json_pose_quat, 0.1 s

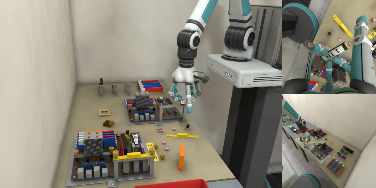R 410 224 919, 0 1 -100, 91 -42 0, 19, tips 0 -18 133, 101 -33 139, 10 14 132, -10 14 133, -93 -30 143. Base. Camera 760 1122 1332, -17 -91 -38, -98 18 1
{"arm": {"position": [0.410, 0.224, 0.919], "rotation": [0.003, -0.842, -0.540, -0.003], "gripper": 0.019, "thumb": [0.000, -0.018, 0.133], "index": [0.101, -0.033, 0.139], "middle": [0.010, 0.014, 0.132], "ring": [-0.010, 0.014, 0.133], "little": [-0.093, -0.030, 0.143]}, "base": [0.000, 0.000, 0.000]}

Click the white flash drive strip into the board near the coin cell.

{"arm": {"position": [0.408, 0.161, 0.919], "rotation": [0.000, -0.817, -0.576, 0.001], "gripper": 0.005, "thumb": [0.000, -0.014, 0.130], "middle": [0.009, 0.012, 0.131], "ring": [-0.009, 0.012, 0.131]}}
